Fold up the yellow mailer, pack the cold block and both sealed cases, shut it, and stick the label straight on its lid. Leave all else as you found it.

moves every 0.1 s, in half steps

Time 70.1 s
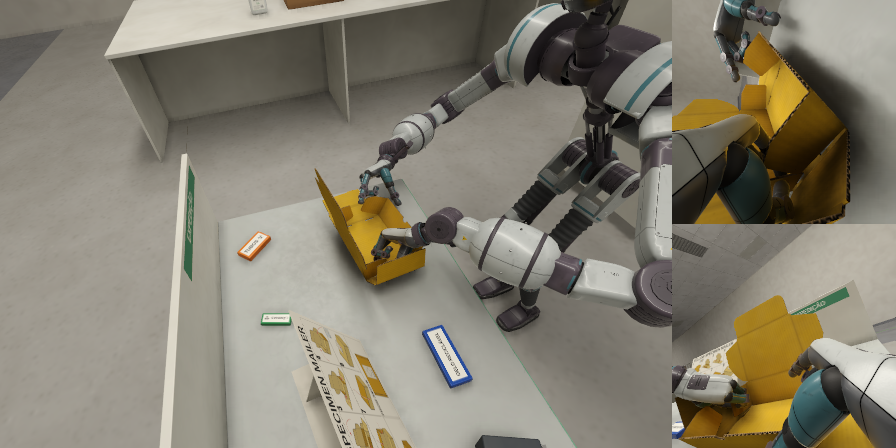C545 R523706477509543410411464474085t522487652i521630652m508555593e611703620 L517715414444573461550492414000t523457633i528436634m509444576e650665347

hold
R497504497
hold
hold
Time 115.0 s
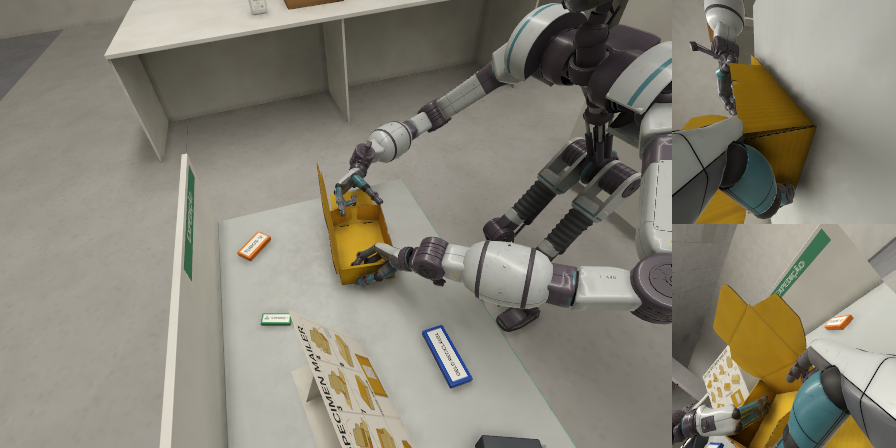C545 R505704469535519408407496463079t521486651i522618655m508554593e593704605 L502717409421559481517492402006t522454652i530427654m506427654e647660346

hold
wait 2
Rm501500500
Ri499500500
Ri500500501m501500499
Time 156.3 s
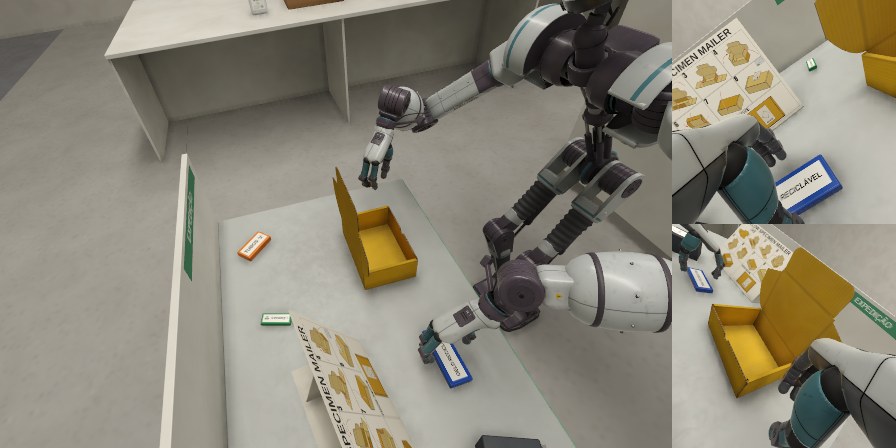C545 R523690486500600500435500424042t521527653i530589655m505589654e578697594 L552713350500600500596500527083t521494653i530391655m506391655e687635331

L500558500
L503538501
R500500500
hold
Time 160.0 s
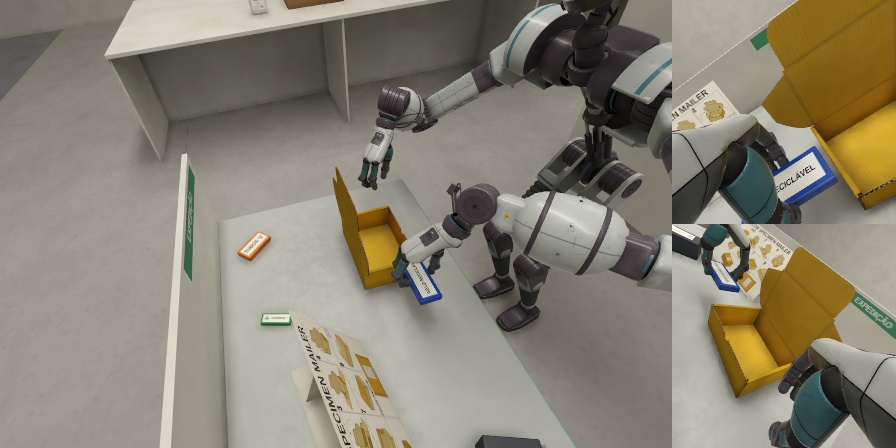C545 R523691486500600500435500424042t521527653i530589655m505589654e578697594 L538690392500600500597499525052t521481653i530408655m506408655e661635335

L458494625e398516537
L458500625501502502500e397518544
L454504620e398516548
L452512617e398522557
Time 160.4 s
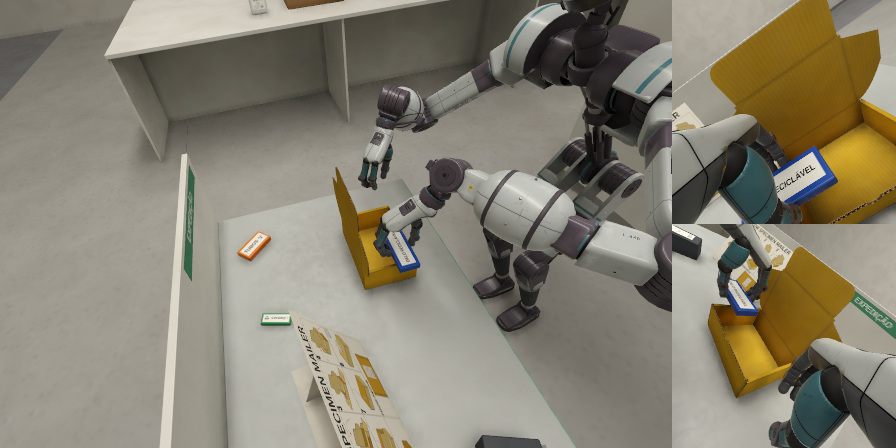C545 R522690486500600500435500424042t521527653i530589655m505589654e578697594 L529690417500600500597500524052t521481653i530408655m506408655e640638343

L449526607e402526561
L451542593e418532559
L467566563e449538544
L482582531e479544528
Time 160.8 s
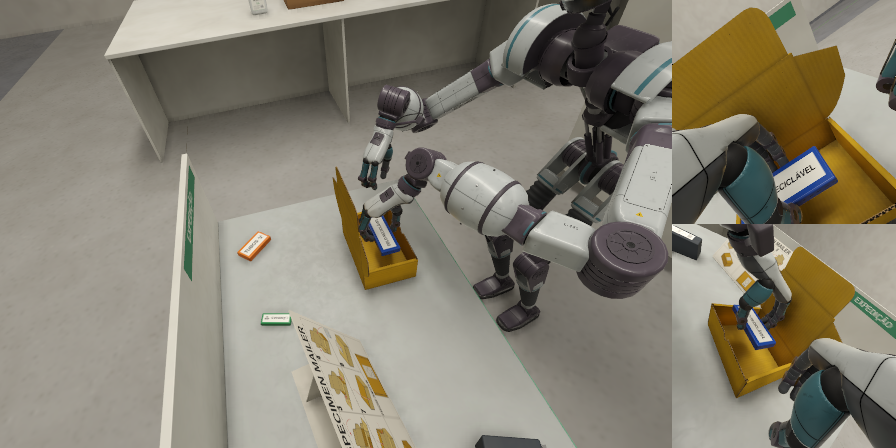C545 R522691486500600500435500424042t521527653i530589655m505589654e577697594 L520698435500600500597500524052t521481653i530408655m506408655e623644354

L497590508e500546515
L502586499e508542510
L501570497e509532505
L502554499t501486499i500509499m500506499
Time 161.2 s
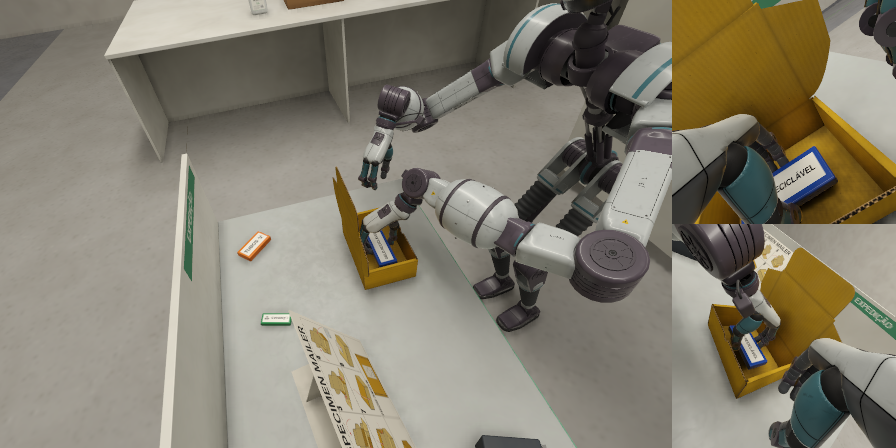C545 R522690486500600500435500424042t521527653i530589655m505589654e578697594 L519715436500600500597500524052t521481653i530408655m506408655e623653357

L500528500t500495500i500503500m500502500
L499508498500500500500t500501500i500499500m500499500
hold
Li500499500m500499500
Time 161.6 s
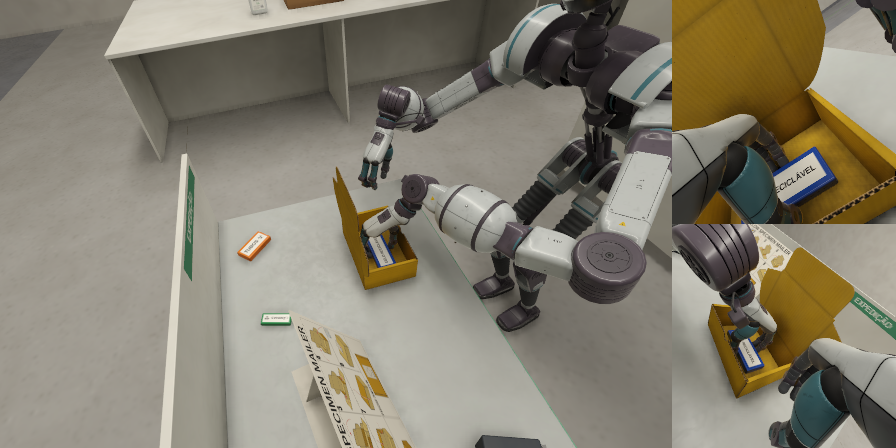C545 R522690486500600500435500424042t521527653i530589655m505589654e578697594 L519718436500600500597500524056t521483653i530406655m505406655e623654357

Lt500501500i500499500m500499500
Lt500502500i500497500m500497500
Lt500505500i500493500m500493500
Lt500504500
Lt500501500
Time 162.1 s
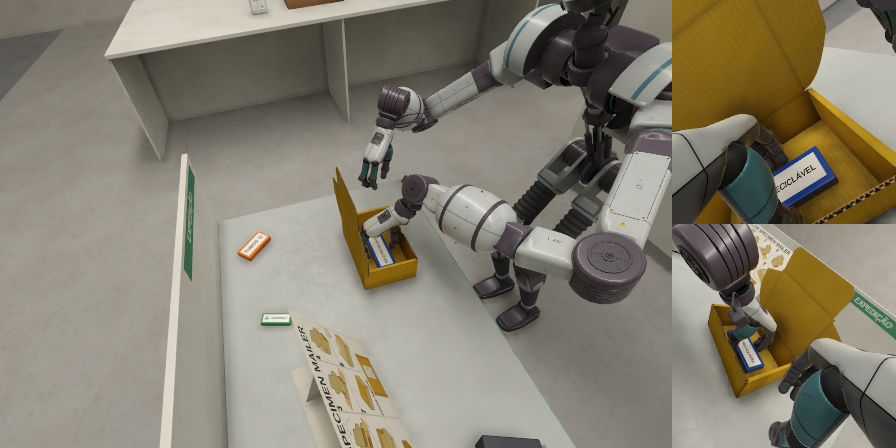C545 R522690486500600500435500424042t521527653i530589655m505589654e577697594 L519718436500600500597500524067t521487653i530400655m505400655e623654357

Lt500498500
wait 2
R460500525500498500500t500496500i500503500m500504500 L503450501
R418500548500494500500t500498500i500502500m500502500 L506402500e497454486
R390498558500492500500t500495500i500505500m500505500 L513372490e504436477
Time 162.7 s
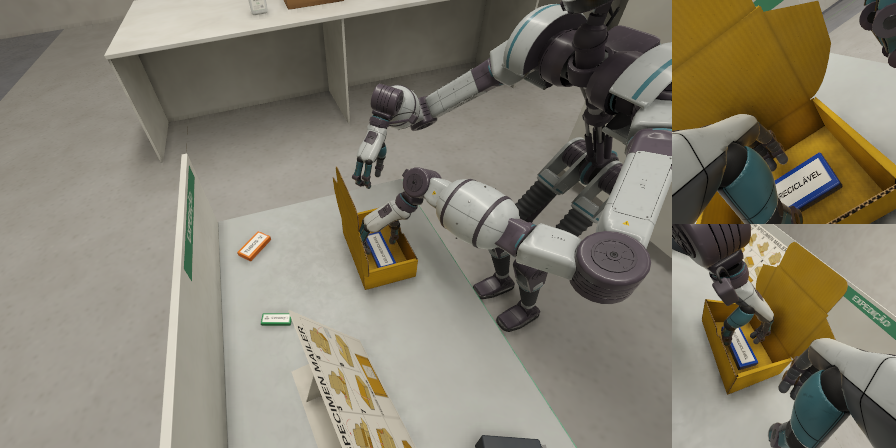C545 R515690490500600500437500423046t521525653i530591655m505592654e577695597 L519709436500600500597500524065t521485653i530399655m505399655e623650356

R388502548500492500500t500499500i500501500m500501500 L528386478m500501500e520440468
R385500530501492502500t500496500i500504500m500504500 L546410449499506498500t500499500i500501500e551450451
R383500511501492502500t500499500i500501500m500501500 L563440422501512497500t500498500i500502500m500502500e585460438
R385500482501492502500t500495500i500504500m500504500 L572472402502518499500t500497500e616468429
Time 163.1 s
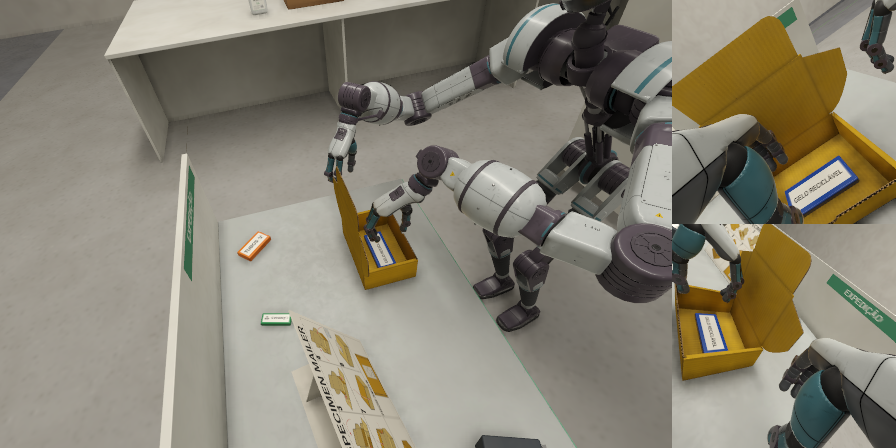C545 R492691497501600500442501419053t521522653i530595655m505595654e570689595 L528691428500600500598500520064t522484653i530400655m505400655e633640347

R388498459499492503500t501493500i500507500m500507500 L574490395502524499500t500490499i500506499m500504499e632474431
R394498442499492503500t501490500i500510500m500510500 L575502392499528498500t500498500i500503500m500503500e637476440
R404500440501492502500t500489500i500511500m500511500 L573504393501528497500t500496500i500503500m500503500e639474448
R438498458t500489500i500511500m500511500 L573502393502526499500t500489498i500508499m500506499e639470459
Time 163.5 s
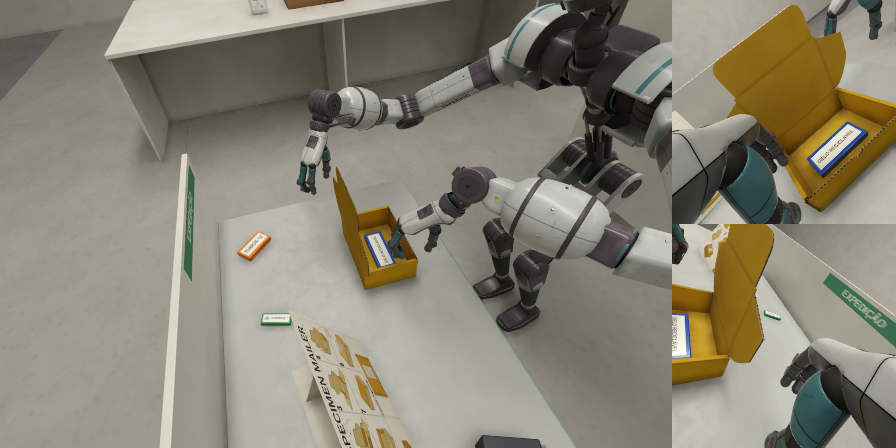C545 R470690488502600500446500416072t521512653i530605655m505605654e559682578 L543690407500600499600500503055t522479653i530404655m505404655e659635335

Rt500488500i500511500m500511500 L573502393502526499500t500498500i500503500m500503500e634474469
Rt500488500i500511500m501511500 L574500395500528500500t500497500i500503500m500502500e631472477
Rt500488500i500511500m501511500 L570500402500526500500t500505501i500498501e615472486
Rt500489499i500507500m500511500 L545502434502516499500
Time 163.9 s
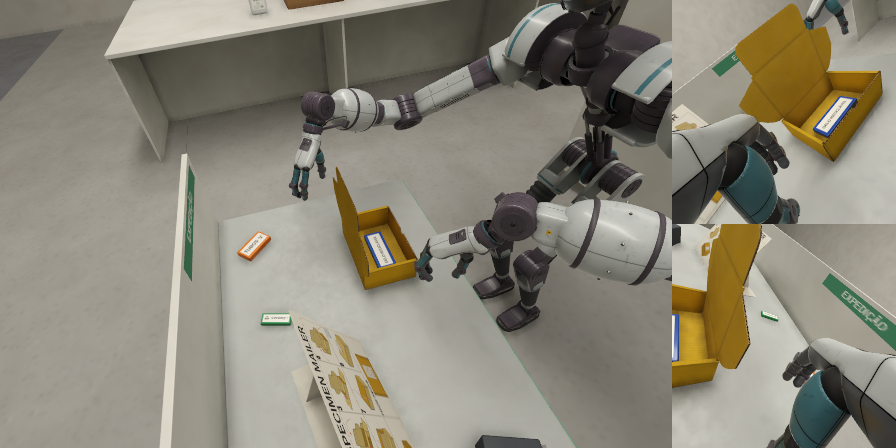C545 R467690486501600500447500415102t521497653i530619655m506619654e557681575 L557690387499600499599500484046t521475653i530408655m505407654e685629330

Rt500490499i500505500m500511500 L516502470
R497502497t500493499i500506499 Lt500501500i500499500
Ri500507499
hold
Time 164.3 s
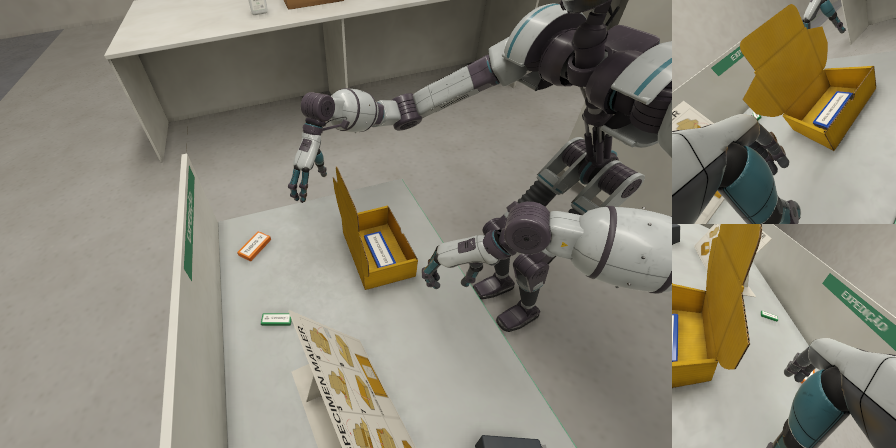C545 R467691486500600500447500415119t521487652i530628654m506630654e557681575 L559690383500600500598500482049t521477653i530407655m505407654e689628330

hold
hold
R502498499 L502500499
hold
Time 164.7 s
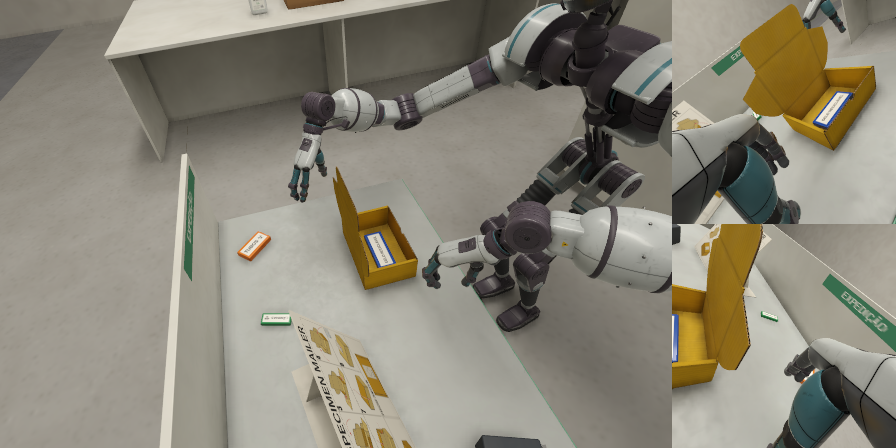C545 R467690485500600500447500415119t521487652i530628654m506630654e557681575 L559690383500600500598500482050t521477653i530407655m505407654e689628330

hold
hold
B503502499
B510507496
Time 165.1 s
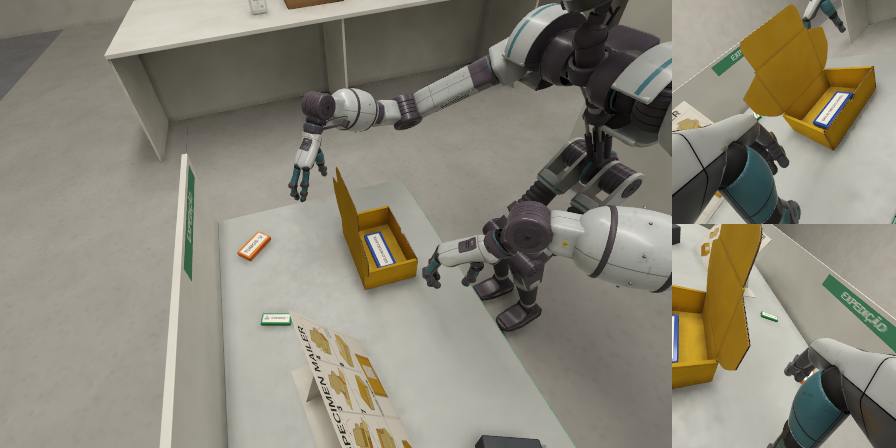C545 R467690486500600500447500415119t521486652i530628654m506630654e557681575 L559690383500600500598500482050t521477653i530407655m505407654e689628330

B521515491
B532523487
B541529484
B546533482
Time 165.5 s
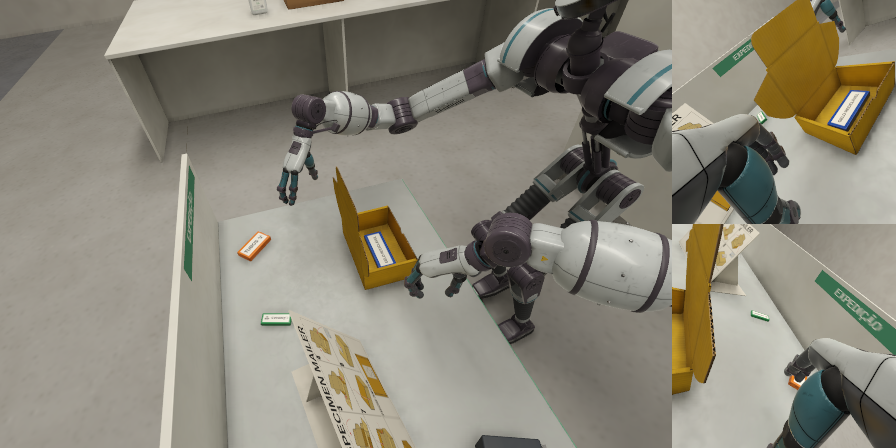C545 R457690480500600500444500417119t521486652i530628654m506630654e551681568 L545690374500600500598500478050t521477653i530407655m505407654e675628319

B548534481
B545532481
B540528484
R502498504 B532522487
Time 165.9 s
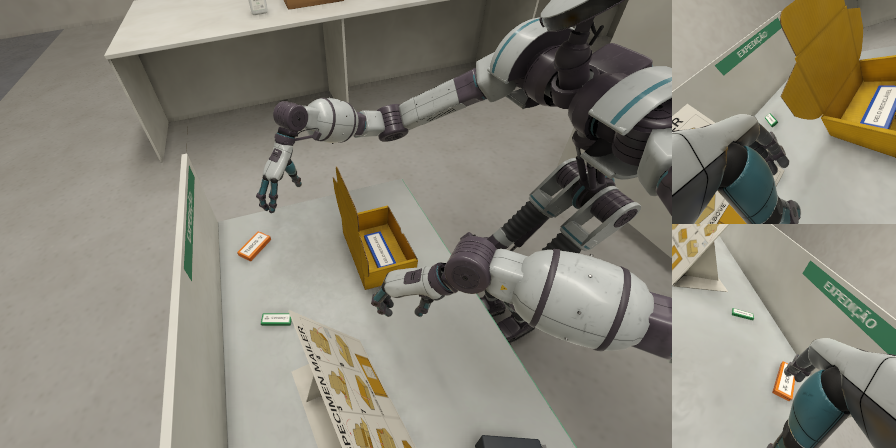C545 R443691474500600500440500420119t521486652i530628654m506630654e542681557 L526691363500600501596500473050t521477653i530407655m505407654e652628301

B522515491
B510507496
L507494506498500501500
L507494506
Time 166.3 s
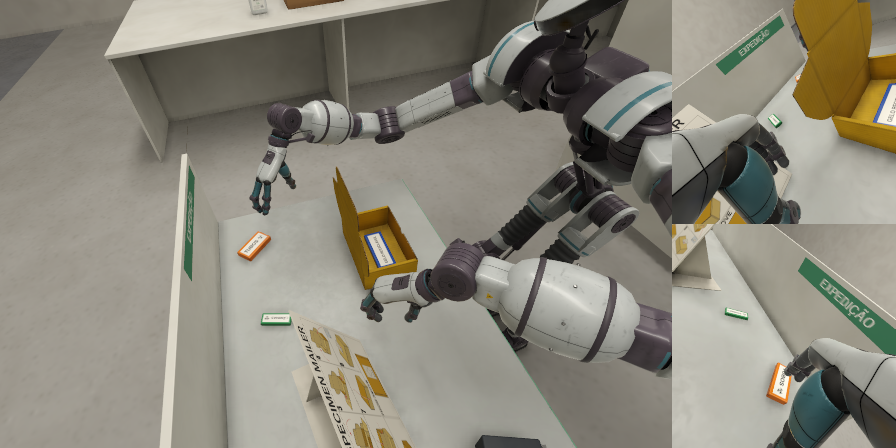C545 R440690473501600500439500421119t521486652i530628654m506630654e538681553 L522690362500600500596500472050t521477653i530407655m505407654e645628296

hold
hold
hold
hold
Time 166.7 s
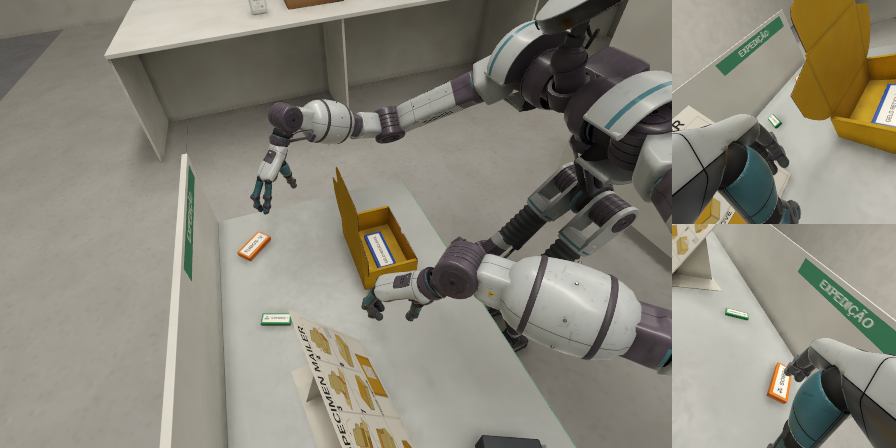C545 R440690473500600500439500421119t521486652i530628654m506630654e538681554 L521691362500600500596500472050t521477653i530407655m505407654e645628296

hold
hold
hold
hold
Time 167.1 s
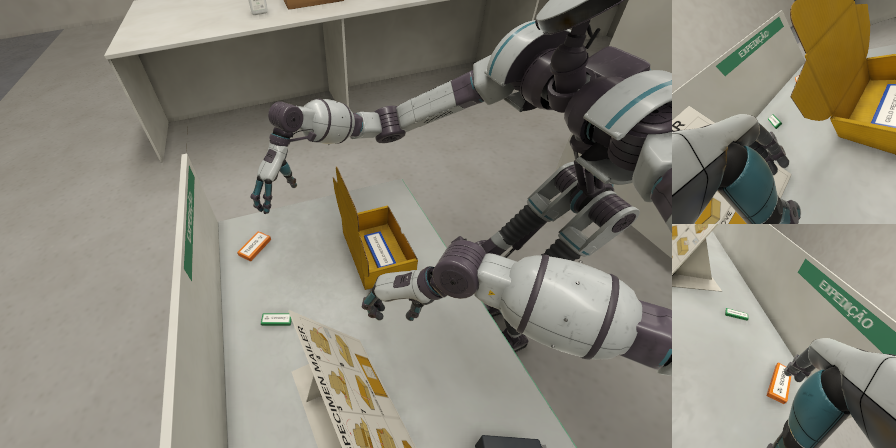C545 R440690473500600500439500421119t521486652i530628654m506630654e538681554 L522690362500600500596500472050t521477653i530407655m505407654e645628296

R465504467500496500500
R431508435500492500500
R412510411500490500500
R413514412501490502500
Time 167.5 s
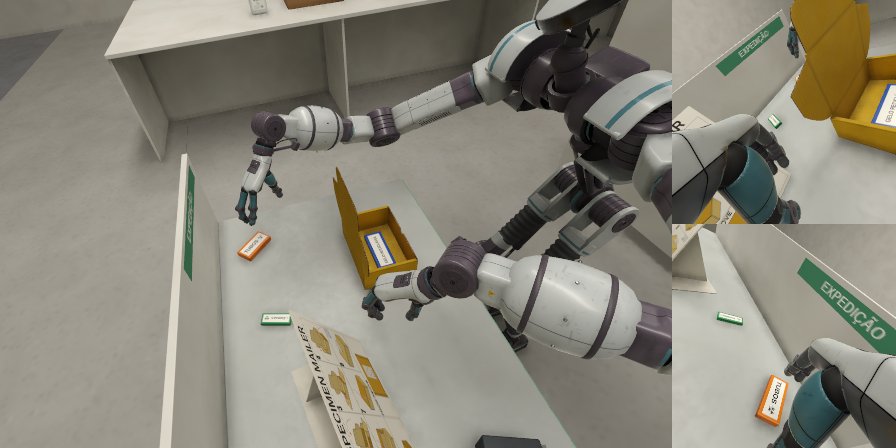C545 R427692461501600500443501418119t521486652i530628654m506630654e531675541 L522690362500600500596500472050t521477653i530407655m505407654e645628296

R420526420501492502500
R431540435501494502500
R457566459
R480578482500498504500
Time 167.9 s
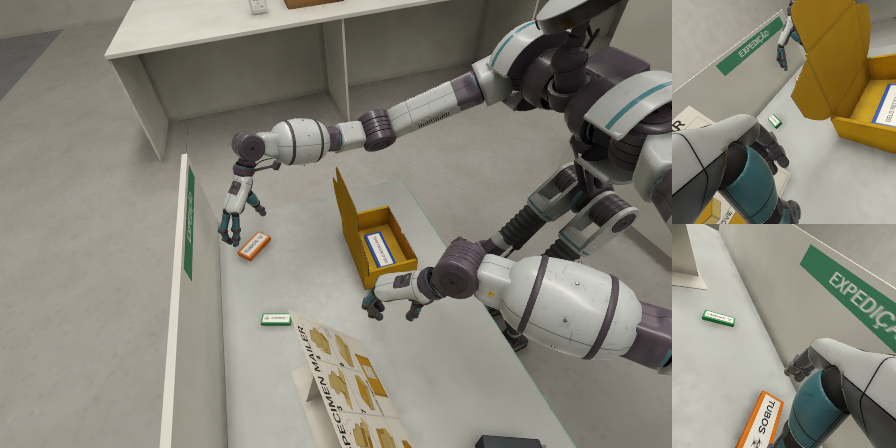C545 R416701449502600500446501416119t521486652i530628654m506630654e524667522 L522690362500600500596500472050t521477653i530407655m505407654e645628296

R495560498
R499524503
hold
hold
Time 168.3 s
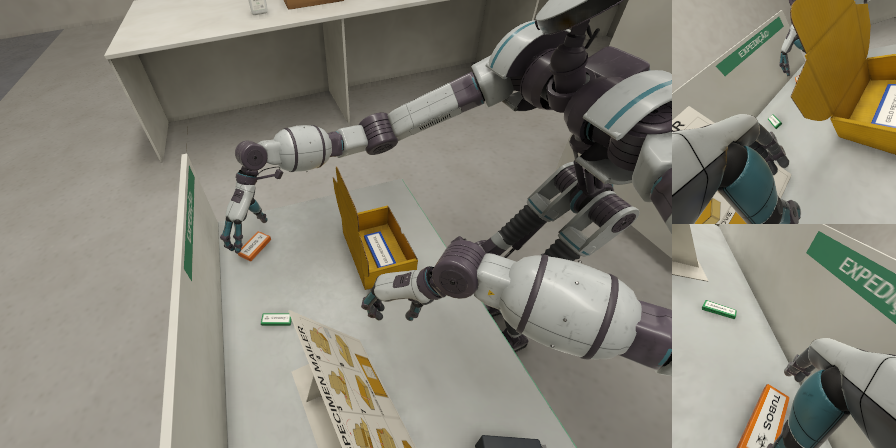C545 R415707449500600500447500415119t521486652i530628654m506630654e526670521 L522690362500600500596500472050t521477653i530407655m505407654e645628296

hold
hold
hold
R498502501
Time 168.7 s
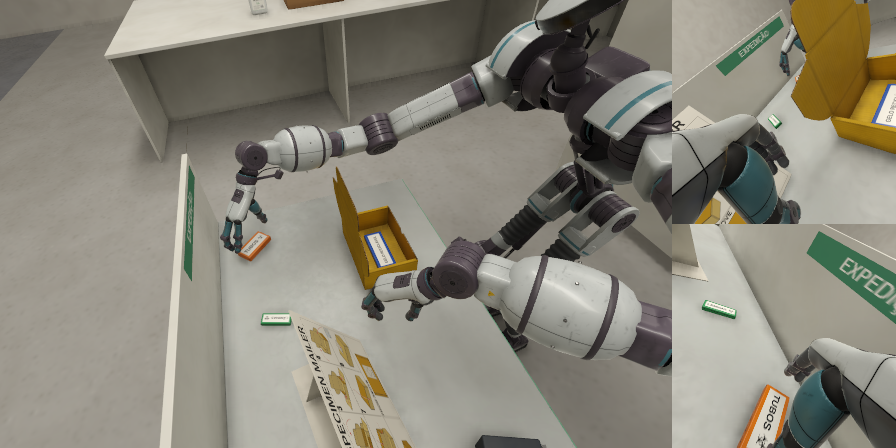C545 R415707449500600500447500415119t521486652i530628654m506630654e526670521 L522690362500600500596500472050t521477653i530407655m505407654e645628296

R496502502
hold
R500500500
hold
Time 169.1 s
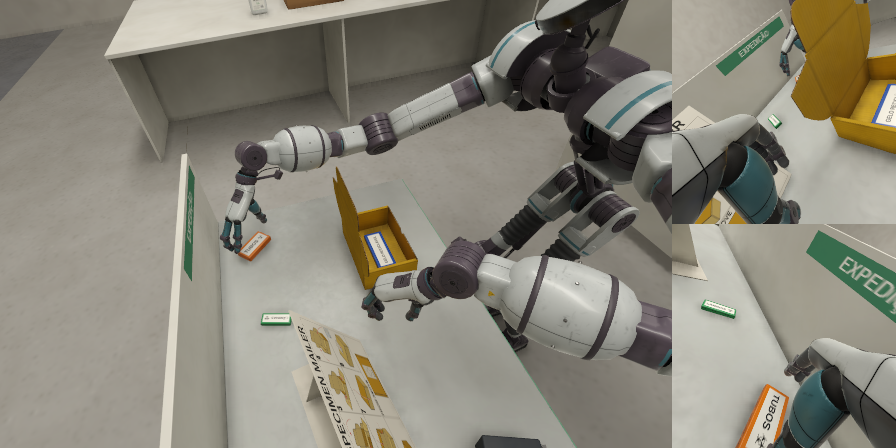C545 R415707449500600500447500415119t521486652i530628654m506630654e526670521 L522690362500600500596500472050t521477653i530407655m505407654e645628296

hold
R500532496
R501562493500498500500
R503576492
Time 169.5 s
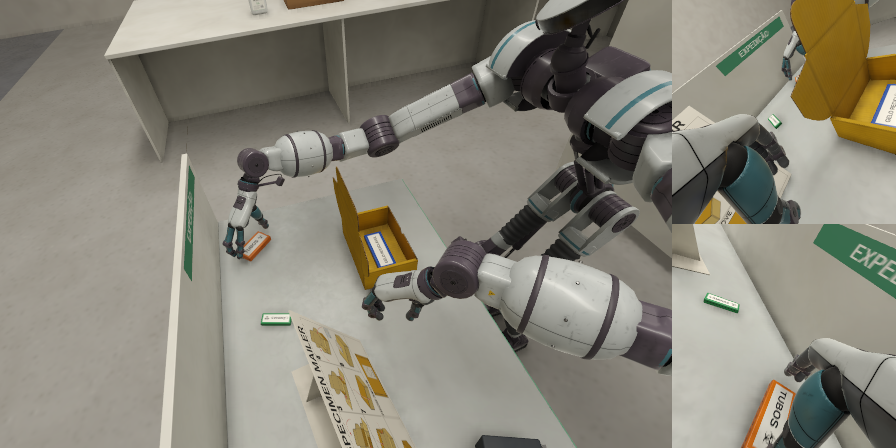C545 R415715448500600500447500415119t521486652i530628654m506630654e527671520 L522690362500600500596500472050t521477653i530407655m505407654e645628296

R501556497
R500532500
R501510502
hold
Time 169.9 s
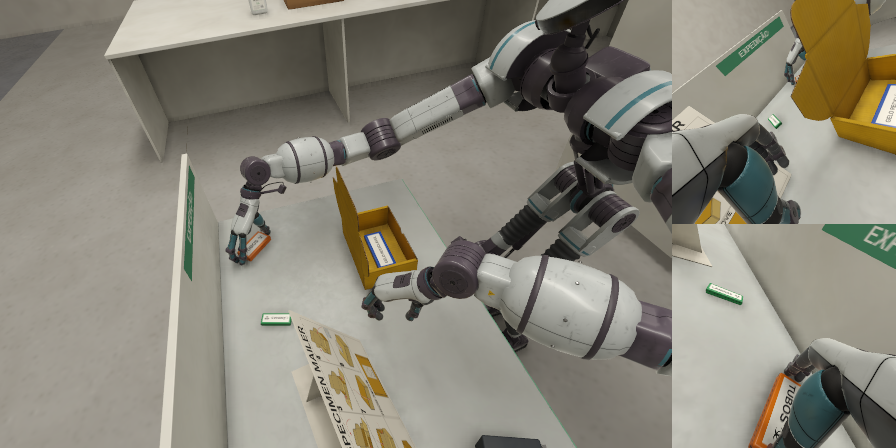C545 R416720448500600500447500415119t521486652i530628654m506630654e528674519 L522690362500600500596500472050t521477653i530407655m505407654e645628296

R500502500t500506501i500499500m500498500
Rt500509501i500495500m500495500
Rt500508501i500496500m500494500
Rt500501501i500504499m500494501
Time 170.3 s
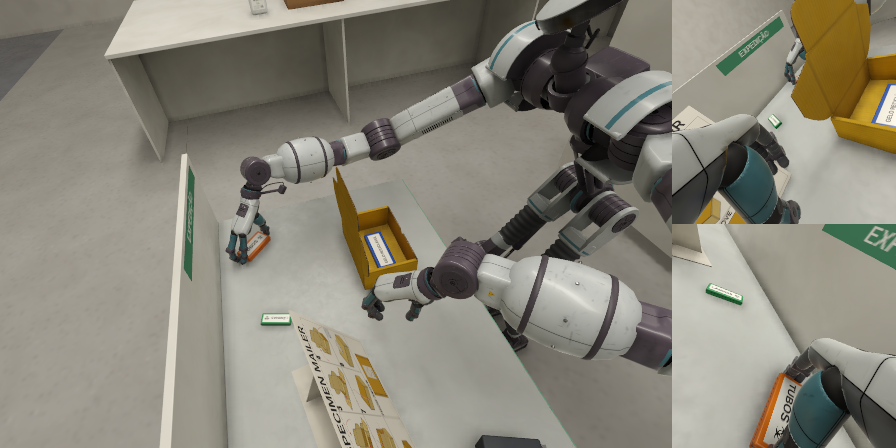C545 R415720448500600500447500415113t521491652i530623656m506626654e528674519 L522690362500600500596500472050t521477653i530407655m505407654e645628296

Rm500494501
hold
Rt500501500m500495500
Rt500499500m500496500
Rm499500500
Rt500506501i500496501m500499500
Rt500514503i500491502m500496500
Rt500519503i500488503m500493500
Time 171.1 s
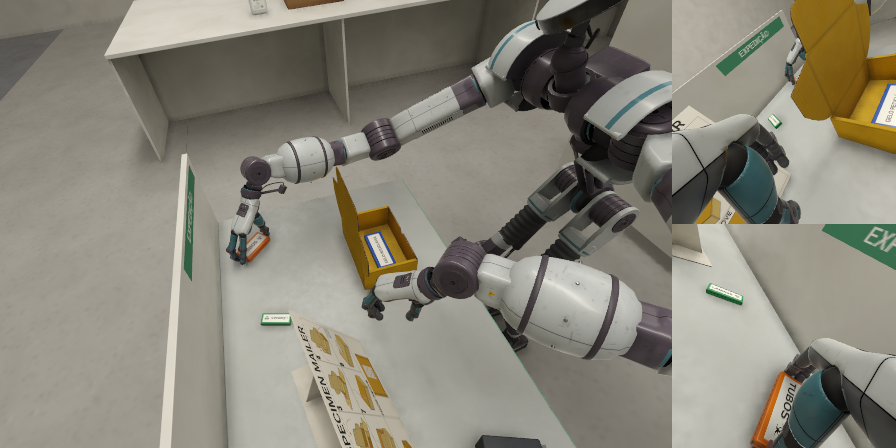C545 R415720448500600500447499415108t521495654i530624655m506623654e528674519 L522690362500600500596500472050t521477653i530407655m505407654e645628296

hold
Rt500516502m500491500
Ri499489502
hold
Ri499490502m500492501
hold
R500472500
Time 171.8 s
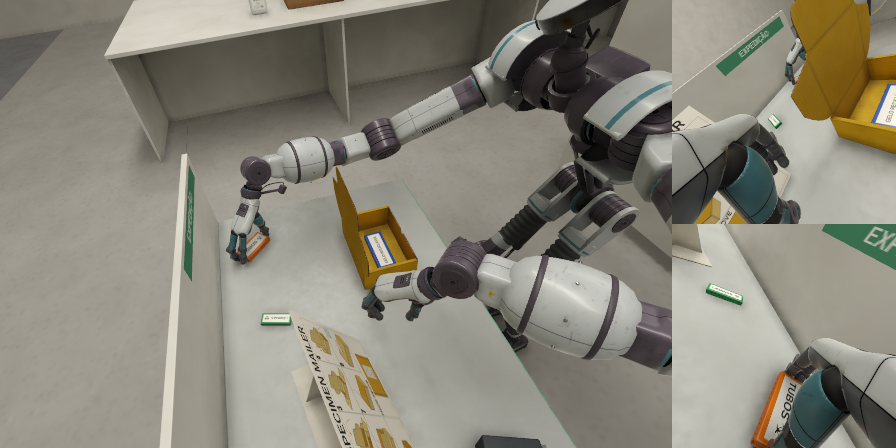C545 R416720448500600500447500415106t521495654i530623655m506622654e528674519 L522690362500600500596500472050t521477653i530407655m505407654e645628296

R500420500
R504376509
R514366524500498500500e484464541
R536394550499496498500
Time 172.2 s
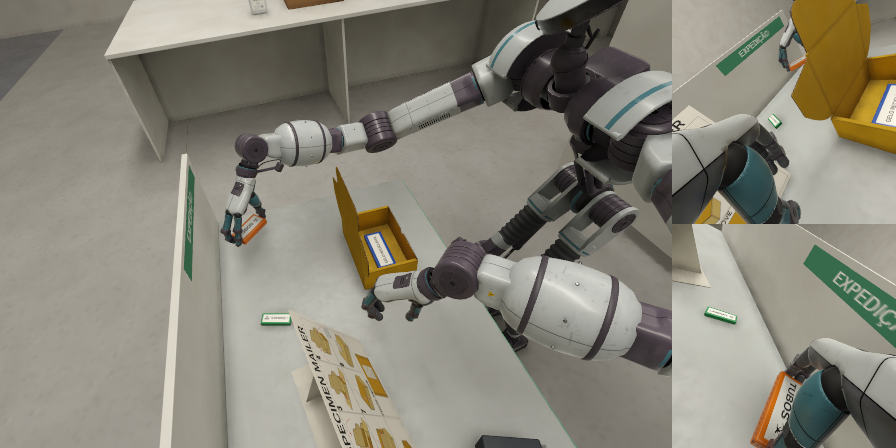C545 R417698451499600500448500415106t521495654i529623655m506621655e526669524 L522690362500600500596500472050t521477653i530407655m505407654e645628296

R555432583499492498500
R570470608501490497500
R575490616501490497500
R579496615499490498500
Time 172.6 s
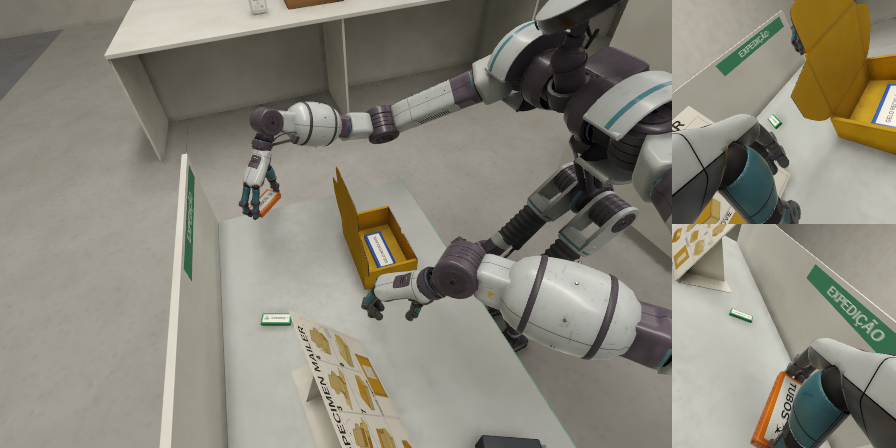C545 R431691472498600500453500412106t521495654i529623655m506621655e531674544 L522690362500600500596500472050t521477653i530407655m505407654e645628296

R585500612498488496500
R590498606500486496500
R599498596500486496500
R611500582500484496500
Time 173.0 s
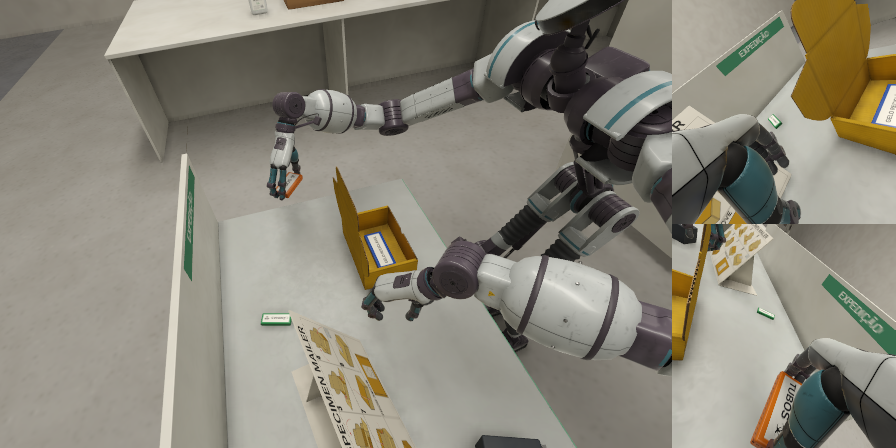C545 R450690492498600500461500408106t521495654i529623655m506621655e544681566 L522690362500600500596500472050t521477653i530407655m505407654e645628296

R620500568500480496500
R629500551500476496500
R635500536498476496500
R638502520498476496500
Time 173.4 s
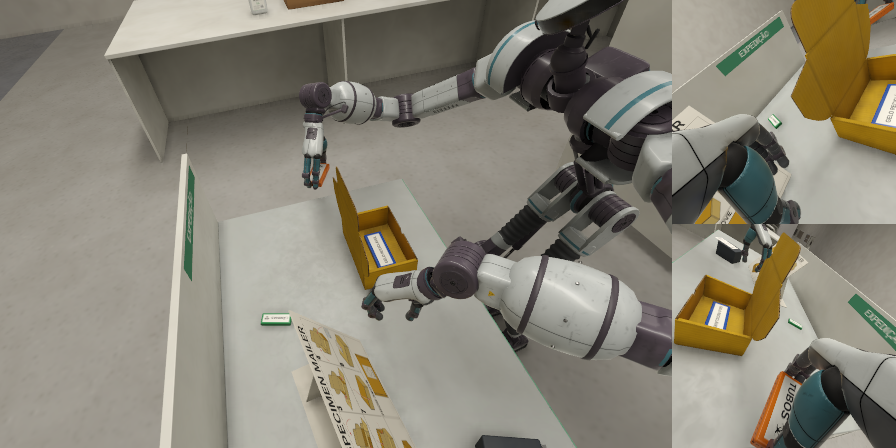C545 R475690502498600500476499403106t521495654i529623655m506621655e559684584 L522690362500600500596500472050t521477653i530407655m505407654e645628296

R639502508500474496500
R635502486500474496500 L473500507500498500500t500503500i500497500m500497500
R629500461500476496500 L421502519500494500500t500505500i500495500m500495500
R611502429500478496500 L379504532500492500500t500503500i500498500m500497500
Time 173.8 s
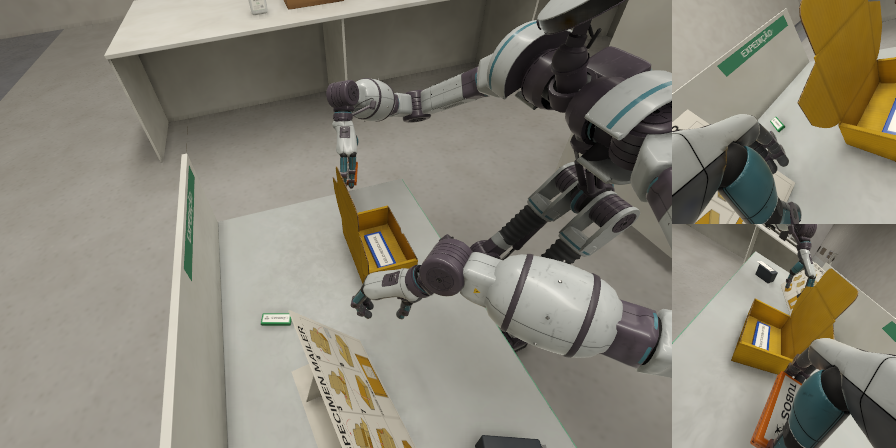C545 R502690498498600501493500400106t521495654i529623655m506621655e571686594 L512690364500600501597500474056t521480653i530403655m505404654e639630297

R585504401500482496500 L364506536500492500500t500504500i500496500m500496500e368520536
R563504379498486496500 L364506536498490501500t500502500i500499500m500498500e371516544
R548500368497490497500t499516502i501491502 L366504533498490501500t500505500i500495500m500495500e376514550
R538496364497492499500 L369502534499490503500t500502500i500498500m500498500e379518558
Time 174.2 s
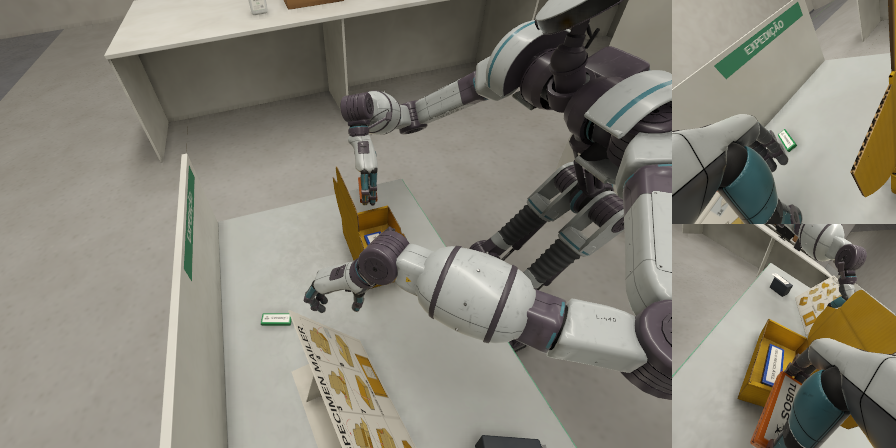C545 R515691474500600501501501400106t521495654i530623655m506621655e565691583 L485691371502600501598499481063t521484653i530400655m505400654e612634306

R531498364497494499500 L367502535499490503500t500505500i500495500m500496500e385512562
R527502364497494499500 L367504535499490503500t500502500i500498500m500499500e386510570
R520508362498494501500 L365502535499490503500t500505500i500496500m500495500e389508577
R510526375498496501500 L372508535497490503500t500502500i500499500m500498500e397508581
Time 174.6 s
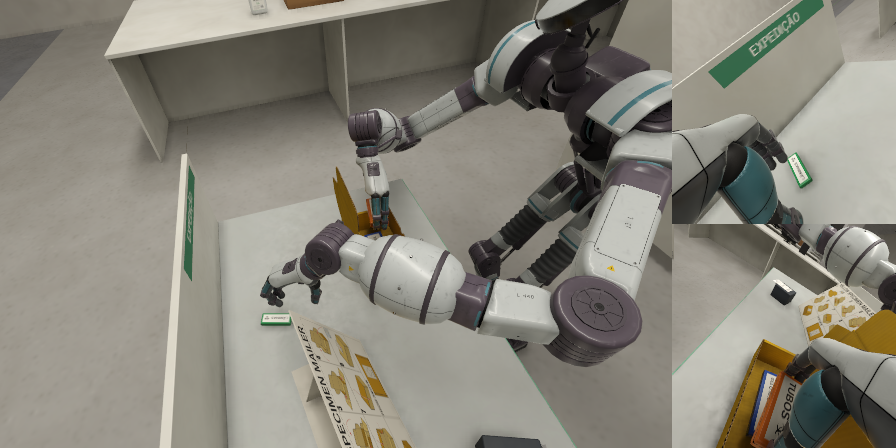C545 R520692447500600501506501400106t521495654i530623655m506622655e554696561 L458691378502600501599498487071t521488653i530396655m505396654e589636320

R498556399 L379522532497490503500t500505500i500495500m500495500e405510584
R491580437 L404546524t500502500i500498500m500498500e428520572
R492592471 L444574516t500505500i500495500m500495500e461534548
R498588494 L481578506t500507500i500493500m501493500e489536522
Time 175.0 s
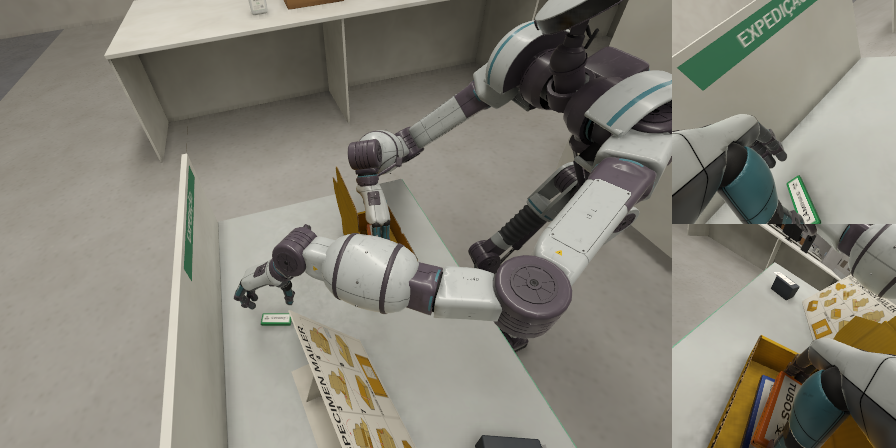C545 R518708436501600501506501400106t521495654i530623655m506622655e555702550 L442703382502600500600498491079t521492653i530392655m505392654e573640334

R502568499 L497544499499498503500t500510500i500490500m501490500
R503542501t500508501i500496501m500496500 Lt500511500i500489500m500489500
R501522502t500501500i500499500m500499500 Lt500509500i500491500m500491500
Rt500499500i500501500m500501500 L502502499
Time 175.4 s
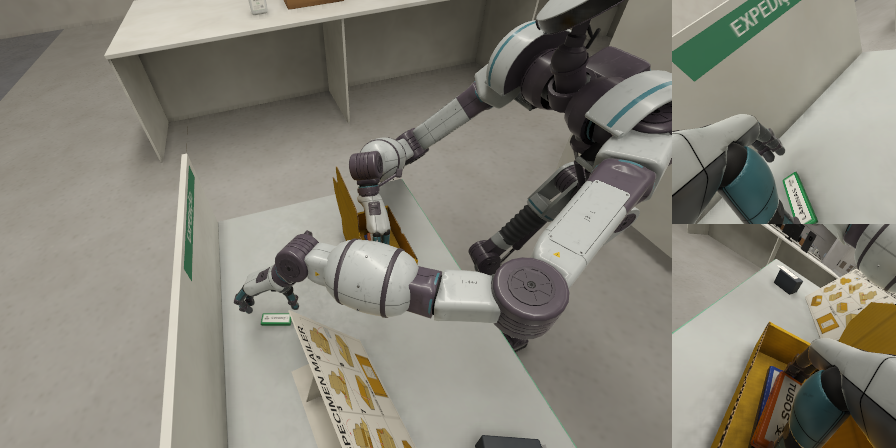C545 R519715436500600500506500400108t521494653i530623655m506622655e560706552 L442705382501600500600499491105t521505653i530379655m506379655e573642335

Rm500501500
Rt500500501i500501500m500501500
Rt500500501m500502500
Rt500498499i500502499m500504500
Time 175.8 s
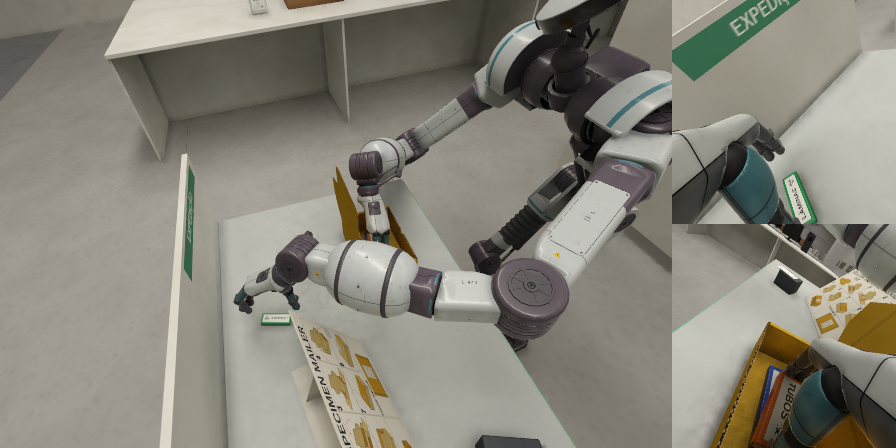C545 R518715436500600500506500400112t520492653i530626655m506624655e560706552 L442705382500600500600500491107t521506653i530378655m506378654e573642335

hold
hold
Ri500504499
R500500500
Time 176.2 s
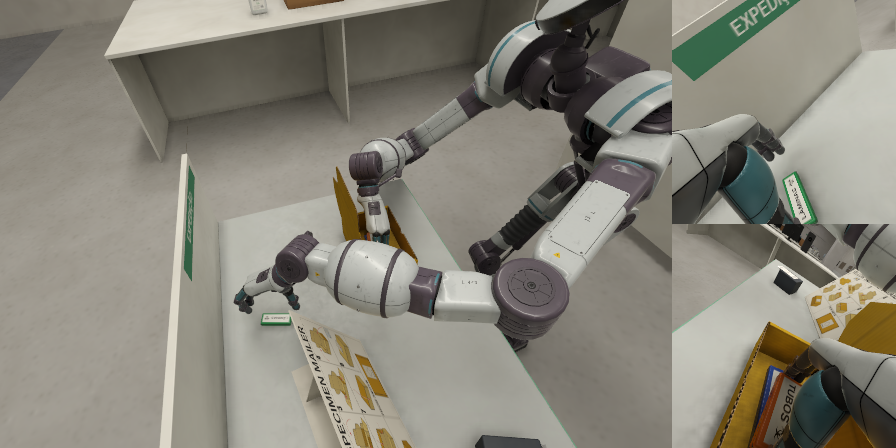C545 R518715436500600500506500400115t520490652i530625655m506627655e560706552 L442706382500600500600500491107t521506653i530378655m506378654e573643335

Ri500505498
Rt500501501i500501500
Ri500499500
hold
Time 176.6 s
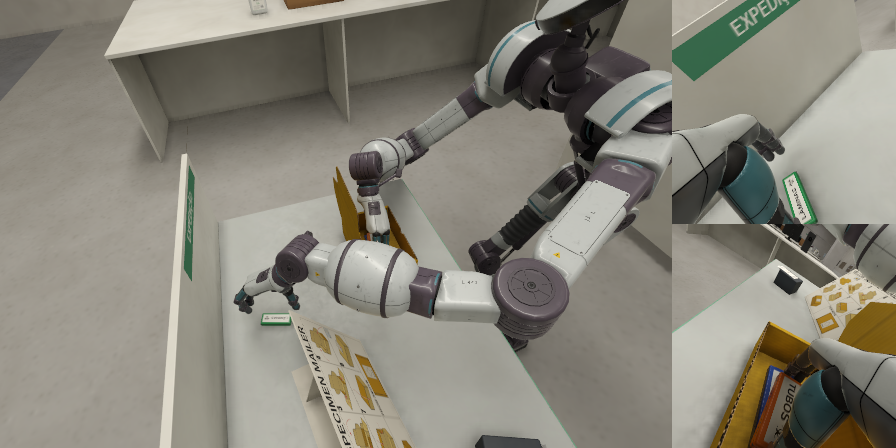C545 R518715436500600500506500400115t520490653i530626655m506627655e560706552 L442706382501600500600500491107t521506653i530378655m506378654e573643335

hold
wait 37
L498500501
hold
L496500502
